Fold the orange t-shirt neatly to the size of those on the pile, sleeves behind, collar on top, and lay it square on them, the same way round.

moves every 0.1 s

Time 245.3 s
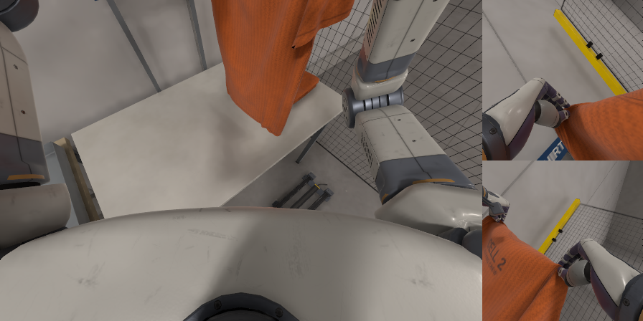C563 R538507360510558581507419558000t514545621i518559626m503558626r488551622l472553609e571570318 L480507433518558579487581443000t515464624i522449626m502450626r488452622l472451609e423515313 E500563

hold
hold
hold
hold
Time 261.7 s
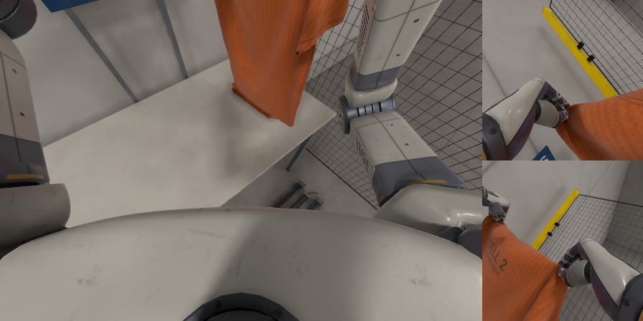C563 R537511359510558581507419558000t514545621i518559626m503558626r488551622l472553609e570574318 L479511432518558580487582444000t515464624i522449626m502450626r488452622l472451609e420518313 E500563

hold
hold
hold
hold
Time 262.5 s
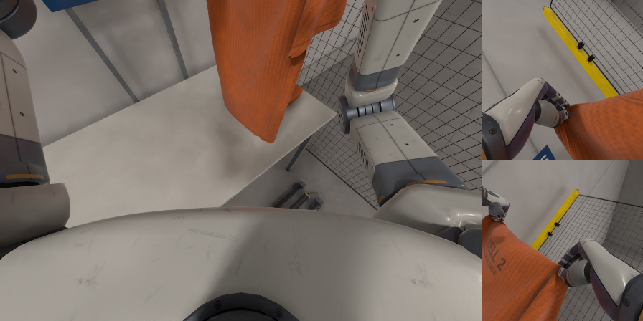C563 R537511359510558581507419558000t514545621i518559626m503558626r488551622l472553609e570574318 L479511432518558579487582444000t515464624i522449626m502450626r488452622l472451609e420518313 E500563

hold
hold
hold
hold
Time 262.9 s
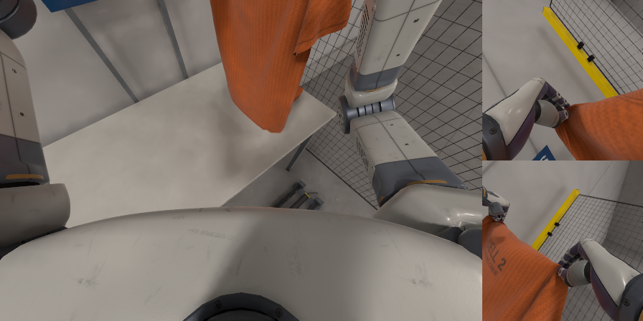C563 R537511359510558581507419558000t514545621i518559626m503558626r488551622l472553609e570574318 L479511432518558579487582444000t515464624i522449626m502450626r488452622l472451609e420518313 E500563

hold
hold
hold
hold
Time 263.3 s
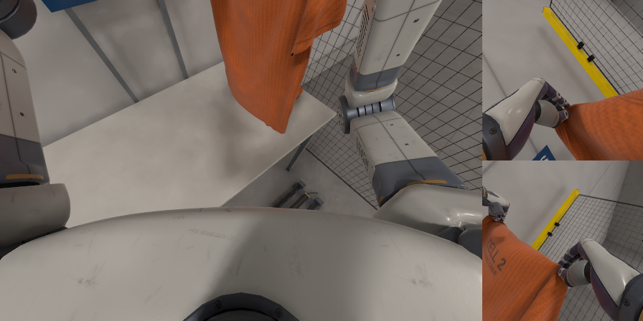C564 R537511359510558581507419558000t514545621i518559626m503558626r488551622l472553609e570574318 L479511432518558579487581444000t515464624i522449626m502450626r488452622l472451609e419518313 E500563

L500500499
hold
hold
hold
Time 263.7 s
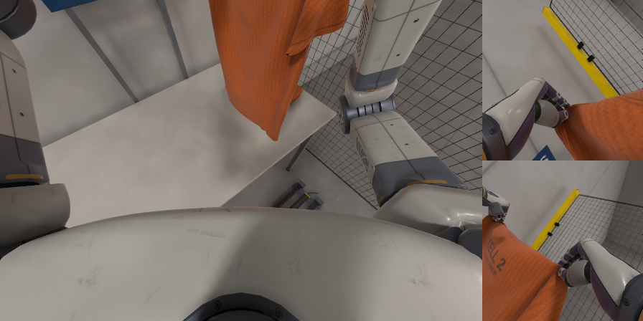C563 R537511359510558581507419558000t514545621i518559626m503558626r488551622l472553609e570574318 L479511432518558579487582444000t515464624i522449626m502450626r488452622l472451609e419518313 E500563

hold
hold
hold
hold
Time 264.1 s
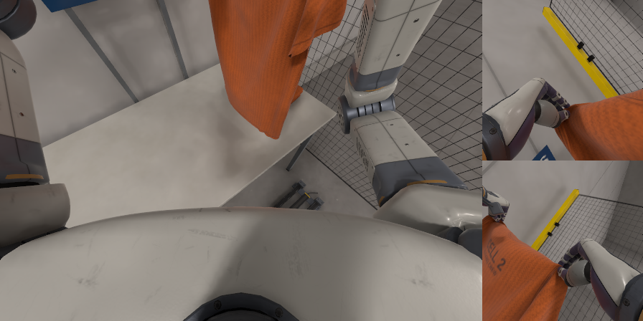C563 R537511359510558581507419558000t514545621i518559626m503558626r488551622l472553609e570574318 L479511432518558579487582444000t515464624i522449626m502450626r488452622l472451609e419518313 E500563

hold
hold
hold
hold
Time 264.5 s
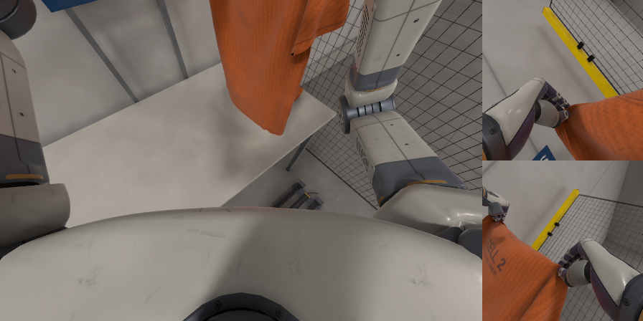C563 R537511359510558581507419558000t514545621i518559626m503558626r488551622l472553609e570574318 L479511432518558579487582444000t515464624i522449626m502450626r488452622l472451609e419518313 E500563

hold
hold
hold
hold
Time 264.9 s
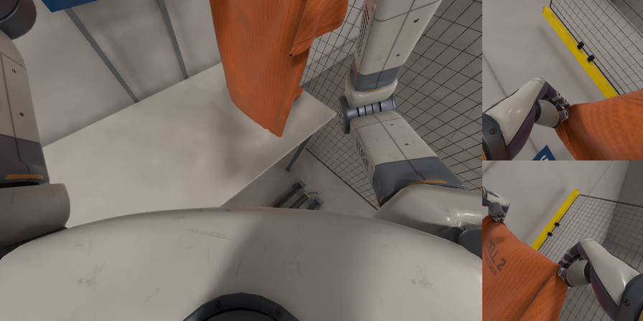C563 R537511359510558581507419558000t514545621i518559626m503558626r488551622l472553609e570574318 L479511432518558579487582444000t515464624i522449626m502450626r488452622l472451609e419518313 E500563

hold
hold
hold
hold
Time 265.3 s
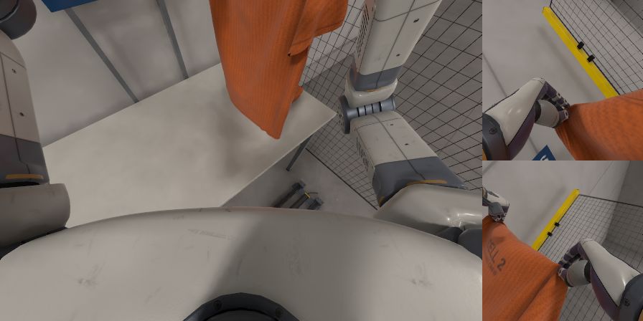C563 R537511359510558581507419558000t514545621i518559626m503558626r488551622l472553609e570574318 L479511432518558579487582444000t515464624i522449626m502450626r488452622l472451609e419518313 E500563

hold
hold
hold
hold
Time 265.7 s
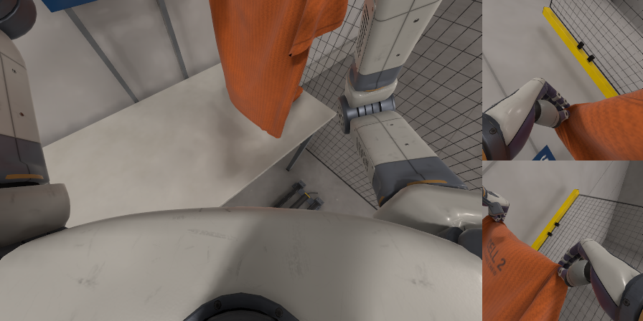C563 R537511359510558581507419558000t514545621i518559626m503558626r488551622l472553609e570574318 L479511432518558579487582444000t515464624i522449626m502450626r488452622l472451609e419518313 E500563

hold
hold
hold
hold
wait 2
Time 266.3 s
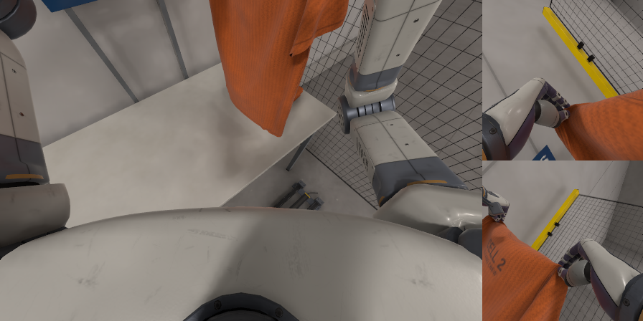C563 R537511359510558581507419558000t514545621i518559626m503558626r488551622l472553609e570574318 L479511432518558579487582444000t515464624i522449626m502450626r488452622l472451609e419518313 E500563

hold
hold
hold
hold
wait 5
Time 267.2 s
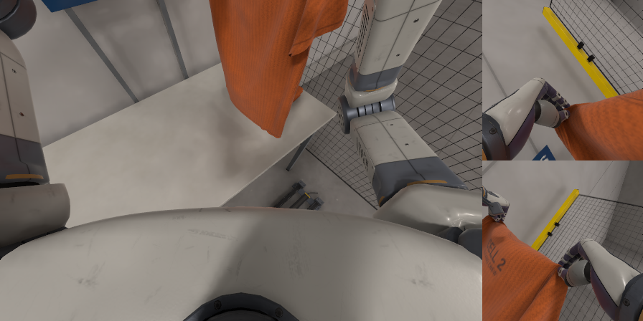C563 R537511359510558581507419558000t514545621i518559626m503558626r488551622l472553609e570574318 L479511432518558579487582444000t515464624i522449626m502450626r488452622l472451609e419518313 E500563

R497503497e502500500 L497503498
R494507495499500500500e505498499 L493507495499500500500
R491509494e507497499 L489510494498500500500
R489510493498499500500e503499500 L488510493498500500500
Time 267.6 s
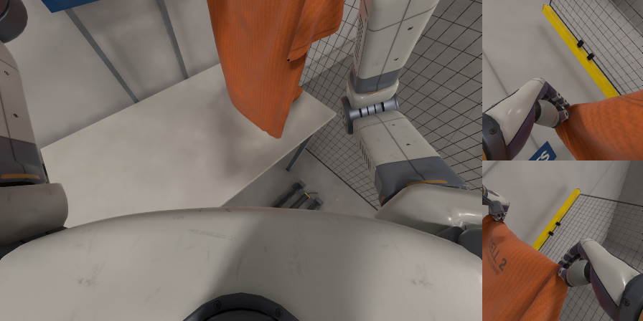C563 R534514358510559580507419559000t514545621i518559626m503558626r488551622l472553609e572574317 L476514430518559579487581442000t515464624i522449626m502450626r488452622l472451609e416518312 E500563

R487512492498499501500e497502500 L487512492498499501500
R487512491498499501500 L487512491498499501500
R486513490498500500500 L486513489498500501500
R485514488497500500500 L484515488498500500500
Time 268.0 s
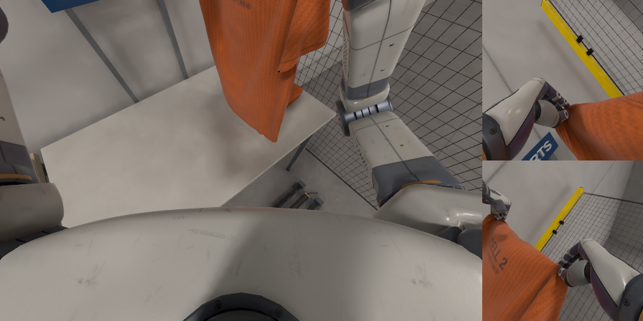C564 R529520354509561578507421561000t514545621i518559626m503558626r488551622l472553609e570575317 L470520426517561577486579440000t515464624i522449626m502450626r488452622l472451609e408520310 E500563

R483514487 L483514487498500500500
R482514486498500500500e475511500 L483515487497500500500
R482516486497500500500e452528495 L483516486497501501500
R483517486497500501500e441534489 L483518486497501501500
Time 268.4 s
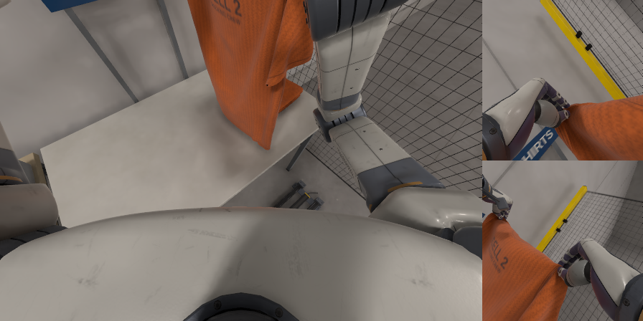C564 R522526348509564576507423564000t514545621i518559626m503558626r488551622l472553609e559580317 L463526421517564575486577437000t515464624i522449626m502450626r488452622l472451609e400522306 E500563

R484519486497500501500e449532484 L483519486497500501500
R484520486497501500500e461526484 L484520487497500501500
R486522487496501500500e470523484 L487522488496500501500
R488523489496500500500e478522484 L488523489496500501500
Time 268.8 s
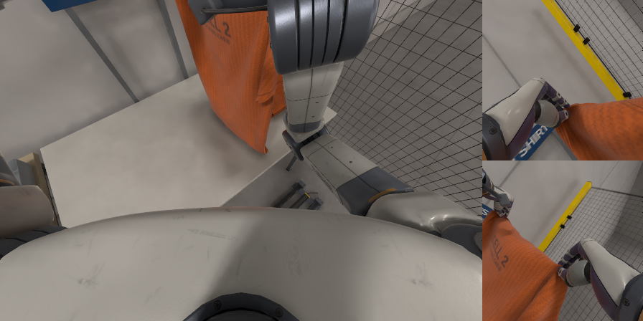C563 R516534343509568573508426567000t514545621i518559626m503558626r488551622l472553609e542592311 L457534415516568572485574434000t515464624i522449626m502450626r488452622l472451609e393525302 E500563

R489524491496500500500e485521484 L489524491496500501500
R489525492496500500500e491520485 L489525492496500501500
R490525493496500500500e496519485 L490525493497500501500
R491525494497500500500e499518486 L491525493497500501500
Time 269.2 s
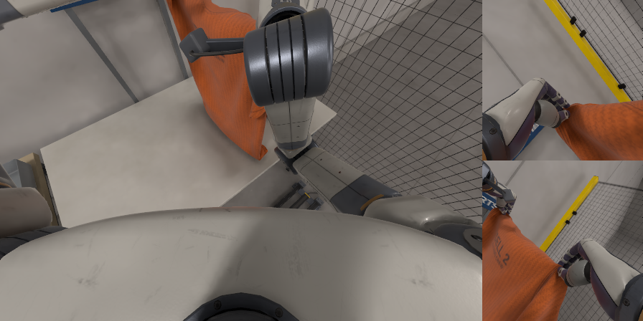C563 R512545340508571570508430571000t514545621i518559626m503558626r488551622l472553609e537601304 L453545412515571569484570431000t515464624i522449626m502450626r488452622l472451609e388528299 E500563

R493523494497500501500e501516488 L493523494497500500500
R494523494497500501500e503515489 L494523494497500500500
R494521495497500501500e505512490 L494521495497500501500
R494520496497500500500e506511490 L494520496497500501500
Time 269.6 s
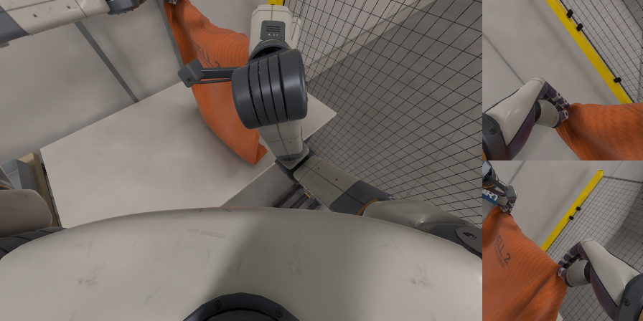C564 R509554338508574567509433573000t514545621i518559626m503558626r488551622l472553609e539607299 L450554410514574566484567428000t515464624i522449626m502450626r488452622l472451609e385532298 E500563

R495518496497500500500e506510492 L495518497
R496517496e506509493 L496517497498500500500
R497515497498500500500e505508494 L497515497498500501500
R497512497498500500500e504506495 L497513497498500501500
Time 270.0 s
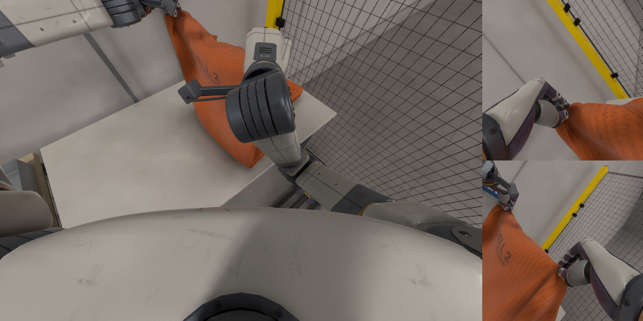C563 R507560336508576565509435575000t514545621i518559626m503558626r488551622l472553609e541611296 L449561408514576564483565426000t515464624i522449626m502450626r488452622l472451609e383534297 E500563

R498507498 L498507498
hold
L500500500
hold
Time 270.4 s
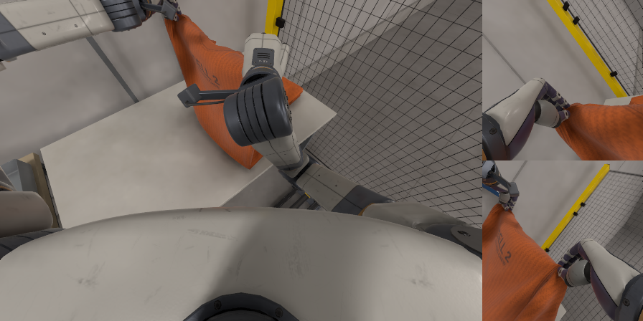C563 R507562336508576564509436576000t515545621i518559626m503558626r488551622l472553609e542612295 L448562408514576563483565426000t515464624i522449626m502450626r488452622l472451609e383535297 E500563

hold
hold
hold
L500499500
hold
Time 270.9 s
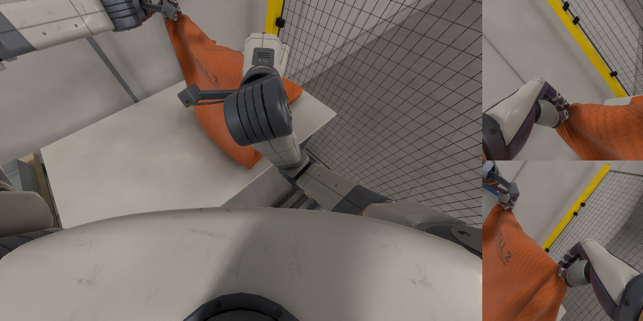C563 R507562336508576564509436576000t515545621i518559626m503558626r488551622l472553609e542611295 L448562408514576563483565426000t515464624i522449626m502450626r488452622l472451609e383535297 E500563

hold
hold
R500500501
B496505500
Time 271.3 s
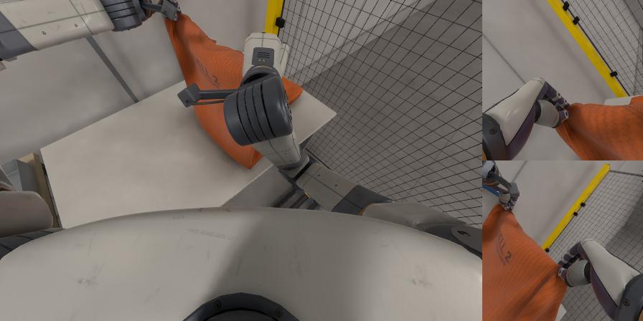C564 R507562336508576564509436576000t514545621i518559626m503558626r488551622l472553609e542611295 L448562408514576563483565426000t515464624i522449626m502450626r488452622l472451609e383535297 E500563

R500500500 B488516500
L498499499 B478528500
L493498496500500499500 B469537500
B464544501
